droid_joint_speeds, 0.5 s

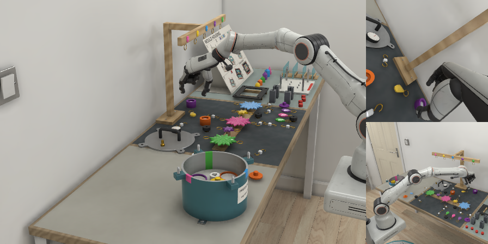R joints 27 51 50 28 50 -94, 872 -298 96, 27 -20 -94, 88 46 16, 47, tips 21 19 177, 21 113 178, 9 62 106, -14 57 94, -31 56 84. Torso joints 374. Base. Camera -49 1576 790, 43 -82 -37, -89 -45 -3

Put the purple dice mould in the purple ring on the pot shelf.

[-0.03, 0.30, -0.40, -0.25, -0.03, -0.38, 0.66, 0.000, 0.000, 0.000, 0.000, 0.000, 0.000, 0.000, 0.000, 0.000, 0.000, 0.000, 0.000, 0.000, 0.000, 0.000, 0.000, 0.000, 0.000, 0.000]
